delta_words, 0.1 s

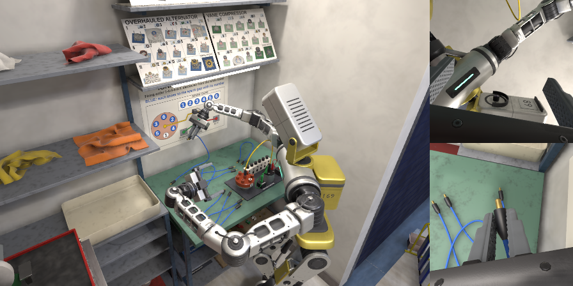R -142 771 1351, -51 74 -44, -81 -23 55, 14. L -5 699 875, 72 13 68, -39 -74 55, 110. Base. Camera 1043, 0 52 86, 100 1 0

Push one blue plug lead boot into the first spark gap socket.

R right 21 up 7 away 15 tipnear 2 ccw 2 tipright 5 close 14 L right 0 B500500500
